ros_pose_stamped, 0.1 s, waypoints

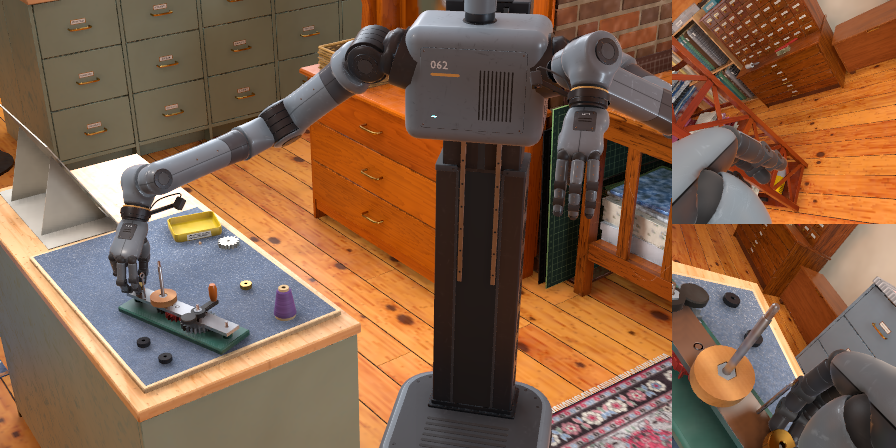R 413 -668 70, -1 0 -100, 100 0 -1, 19, tips 18 29 123, 25 64 125, 6 64 124, -13 41 58. L 564 218 442, 0 1 -100, -100 1 0, 96, tips 17 13 122, 29 -106 123, 6 -107 125, -18 -107 121. Base. Camera 1977 252 1094, -85 -26 -45, -27 96 -3
right_pose: {position: {x: 0.4128, y: -0.6677, z: 0.0703}, orientation: {x: -0.709, y: -0.706, z: 0.003, w: 0.002}}
right_gripper: {position: 0.0187}
right_thumb: {thumb_x: 0.0177, thumb_y: 0.0286, thumb_z: 0.1232}
right_index: {index_x: 0.0250, index_y: 0.0638, index_z: 0.1247}
right_middle: {middle_x: 0.0056, middle_y: 0.0639, middle_z: 0.1242}
right_ring: {ring_x: -0.0134, ring_y: 0.0410, ring_z: 0.0581}
left_pose: {position: {x: 0.5639, y: 0.2182, z: 0.4421}, orientation: {x: -0.704, y: 0.710, z: 0.003, w: 0.002}}
left_gripper: {position: 0.0960}
left_thumb: {thumb_x: 0.0169, thumb_y: 0.0127, thumb_z: 0.1220}
left_index: {index_x: 0.0291, index_y: -0.1060, index_z: 0.1235}
left_middle: {middle_x: 0.0056, middle_y: -0.1069, middle_z: 0.1246}
left_ring: {ring_x: -0.0180, ring_y: -0.1070, ring_z: 0.1210}
base: {forward: 0.0000, left: 0.0000, turn_left: 0.000}

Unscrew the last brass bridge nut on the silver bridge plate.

right_pose: {position: {x: 0.4139, y: -0.6687, z: 0.0695}, orientation: {x: -0.689, y: -0.724, z: 0.001, w: 0.001}}
right_gripper: {position: 0.0042}
right_thumb: {thumb_x: 0.0180, thumb_y: 0.0404, thumb_z: 0.1201}
right_index: {index_x: 0.0251, index_y: 0.0580, index_z: 0.1233}
right_middle: {middle_x: 0.0056, middle_y: 0.0594, middle_z: 0.1221}
right_ring: {ring_x: -0.0132, ring_y: 0.0411, ring_z: 0.0578}
left_pose: {position: {x: 0.5649, y: 0.2185, z: 0.4429}, orientation: {x: -0.708, y: 0.707, z: 0.002, w: 0.001}}
base: {forward: 0.0000, left: -0.0003, turn_left: 0.000}
